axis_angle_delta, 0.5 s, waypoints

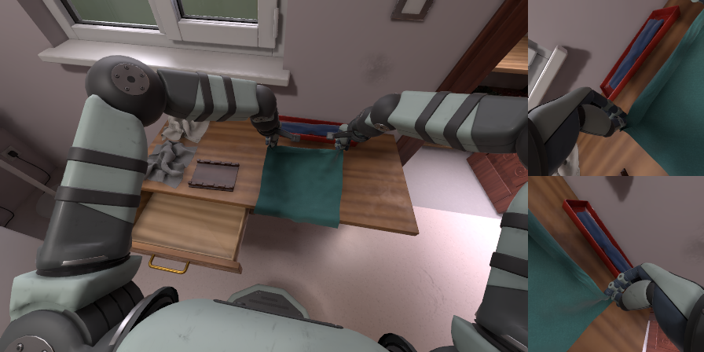R 614 -153 919, -7 -1 -100, 100 7 -7, 0, tips 8 43 100, 19 38 102, 4 51 107, -11 41 102. L 599 63 915, -5 1 -100, -100 7 5, 0, tips 11 -35 103, 18 -43 106, 3 -43 105, -10 -38 103. Base. Head 10 55. Camera 127 12 1411, 56 10 -82, 17 -98 0

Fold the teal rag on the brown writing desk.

right position: 4.2 0.1 -3.3; rotation: 0.20 -0.98 -0.01 2.8; thumb: 0.8 1.5 -0.9; index: -0.3 -0.7 -0.4; middle: 0.0 -1.2 -0.6; ring: 0.0 0.1 0.0
left position: 4.1 0.0 -2.9; rotation: -0.17 -0.99 -0.02 2.5; thumb: 0.5 -2.3 -1.2; index: -0.1 1.7 -0.8; middle: 0.1 0.8 -0.4; ring: 0.0 -0.1 0.0
base: 0.0 0.1 0.0
